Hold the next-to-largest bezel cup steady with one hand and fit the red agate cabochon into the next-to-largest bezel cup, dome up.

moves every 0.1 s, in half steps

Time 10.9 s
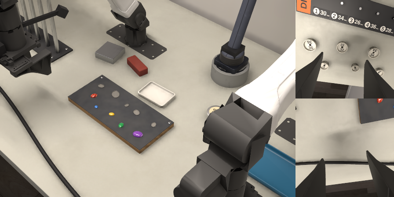C544 R433678465502600499572498430075 L538679364498600501573502432075

R500500500500500500481 L500500500500500500490
R523506496499500498500 L494500513497514502500
R556514488497498495461 L483502533491538508484
R598530489499496491500 L471504561482568513500
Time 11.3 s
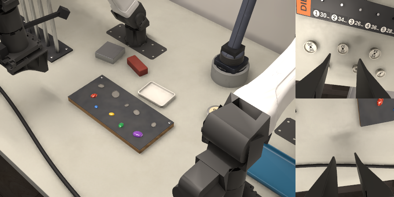C544 R434679465503600500572498431034 L538680365498600501571502430049

R634540486503494489500 L456500584470602520484
R651542485504492491500 L441490593461622528500
R654546486505494492500 L431488592458632534483
R635546488504496495500 L425494586456636535500
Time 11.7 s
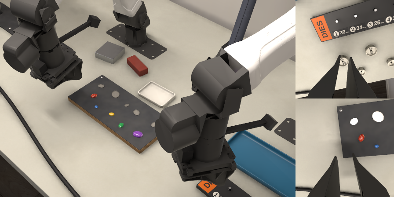C544 R455686465510599509577498436027 L533681382490599496529499404016

R607542488501502497500 L423502582456634535484
R568530485 L421504583456634535500
L418500590454634536500
R515504482 L416494594453634539500
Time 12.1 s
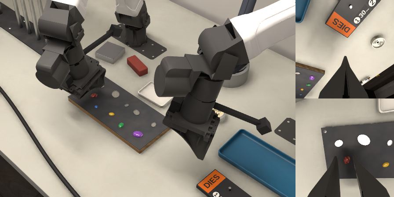C544 R469693466512598515578500438027 L524684401471596494461482410000

R506496483 L412492596451634543500
L410490604453634546500
L407488615458634550500
L404484621460634554500
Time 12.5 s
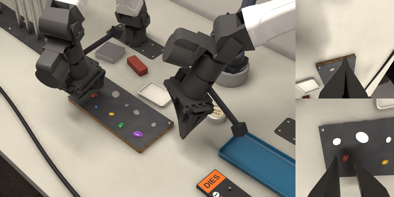C544 R469693465511599513577500437027 L517685416457590500424463447000

L403482627460634558500
L405498623460622554500
L409522614459602545500
L409524602467576538500
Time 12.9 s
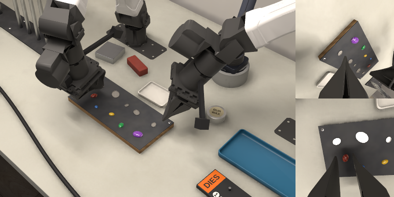C544 R469693465511599513577500437027 L506688435443581515419442507000

L407516590476552535500
L423506566484532528500
L443488541491518524500
hold
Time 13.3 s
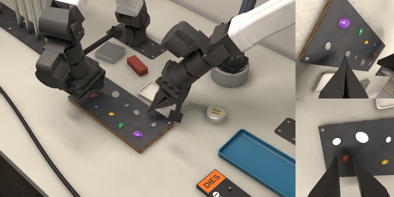C544 R469693465511599513577500436027 L498692445440577520427436524000

L468478509
R505494492493502500494
R500500493493500500500 L486502508501502506500
R492512495493494500500 L497530515507502500500
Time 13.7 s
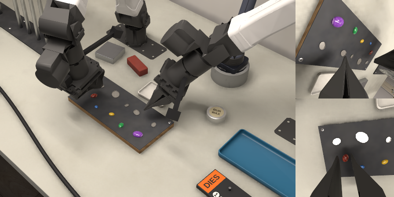C544 R469693465511599513577500436021 L497690445437575521429434525000

R489524493493490500500 L498544520512502500500
R491536489491486496500 L494552525514502504500
R491542489491484493500 L490554527516502507500
R489546490491484493500 L481542530517502513500
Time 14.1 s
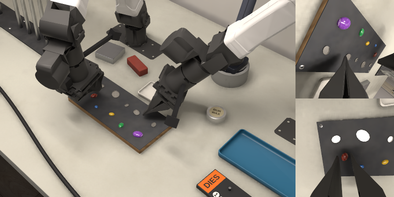C544 R467695464510599510580498440021 L496697446437574523429433523000

R490544492496486493500 L476528530
R495540496 L481518527
R498532497500494493500 L488512523
R501496502500502500500 L503502498499500498510
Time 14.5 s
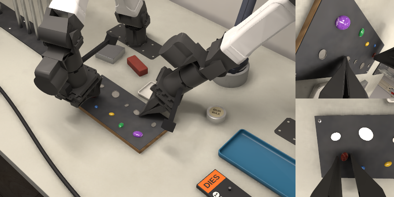C544 R466699463510599510583497444021 L494698448434571525432429521000

L510504497500500496505
hold
L514510496498500492500
hold
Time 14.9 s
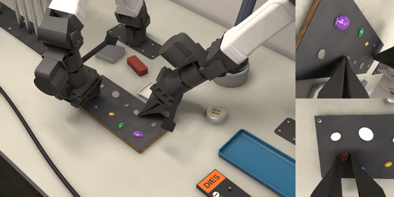C544 R466699463510599510583497444021 L493698448433570525433429521000

R502494503500502500500 L511506498
R503500505503498498500 L508502498498500497500
R501506506505494497500 L506498499
R501510506 L504496500499500498500
R499514505
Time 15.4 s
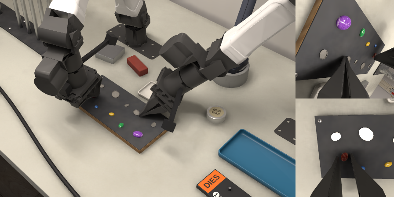C544 R466699463510599510583497444021 L494698448434571524432430521000

R500518504
R500518504505498497500
R500518504506500499500
hold
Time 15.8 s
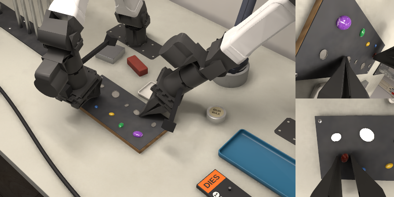C544 R466699463511599511583497445021 L494698448434571524432430521000

hold
R499512503503500498497
R499512503503500498496
hold
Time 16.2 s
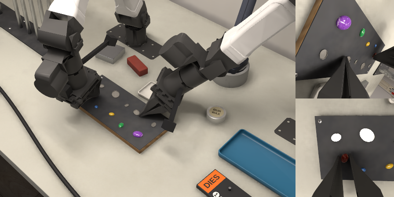C544 R466700463511599511583497445017 L494698448434571524432430521000

R499512503503500498497
hold
R501512502503500498497
hold
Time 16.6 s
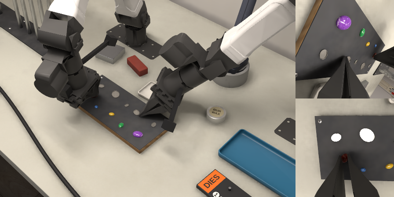C544 R466700463511599511583497445011 L494698448434571524432430521000

R501512502503500498497
hold
R501512502503500498497
hold
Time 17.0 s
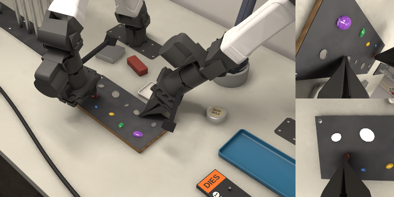C544 R466699463511599511583497445000 L494698448434571524432430521000

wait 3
R500492500498502501500 L509500499
R502476499493502504522 L512504500500500496500
R500478500491498508500
R498484501490494511500 L512506500
R497492502490492511500
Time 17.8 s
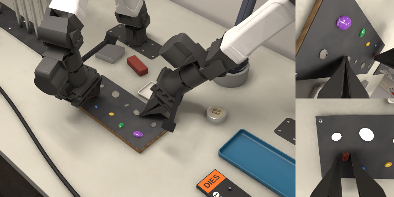C544 R467698463510599510583497445022 L494698448434571525432430521000

R496500500491490512500
hold
R492500495492492510500
R491496493
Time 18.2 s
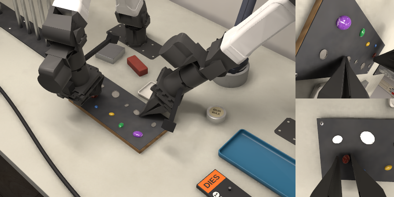C544 R467699464508599509585498447022 L494698448434571525432430521000

hold
R493494492
R493500483492494502500
R493506469490492499500
R493508465489492497500
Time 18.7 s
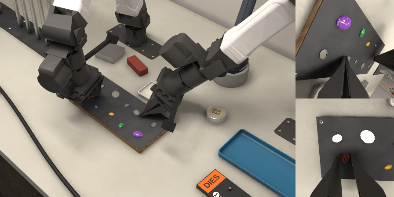C544 R467699463508599508585498447022 L494698448434571525432430521000

hold
hold
L512504500
hold
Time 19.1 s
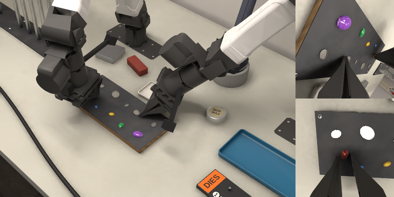C544 R466699462508600506586497449022 L494698448434571525432430521000

R498506478494496497500 L507502500499500498500
L501498502500500500500
L498496501501500502500
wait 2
R502508496502498496500 L495480503501500506500
R504510514510500497500 L494466506503500510500
R504512519513500495500 L492464507
R503514517
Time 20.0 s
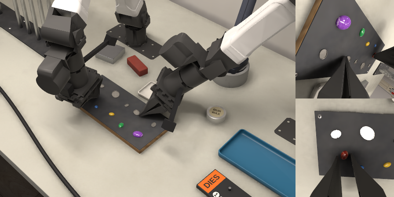C544 R466699462508599507586497449022 L494698448434571524432429521000

R502520508510500497500
R500524500506500499500 L494474506502500508500
R501524497
R499524498503500498500
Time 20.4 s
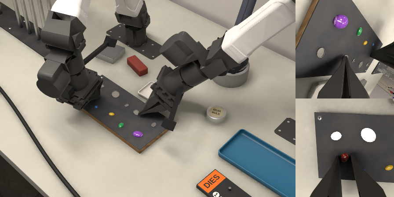C544 R466701462509599509586497449022 L494696448433570525433429521000

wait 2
R500522500503500498497 L494492506503498505500
L491504505504496502500
R500522500504500500497 L491506505
L489506504
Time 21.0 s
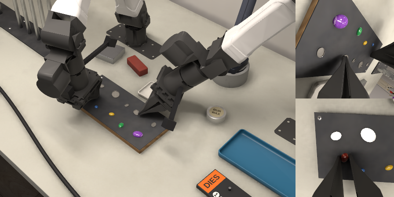C544 R466701462509599509586497449017 L494697448433570525433429520000

R500522500504500500497 L489506504504496502500
hold
R500522500503500498497
hold
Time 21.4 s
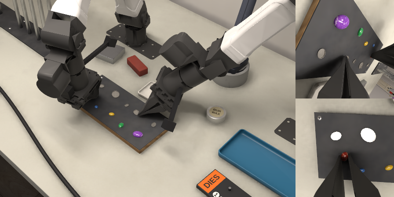C544 R466701462509599509586497449013 L493697448433570525433429520000

hold
R498490497503508501500
R500462493499518503500
R521452488497542502500
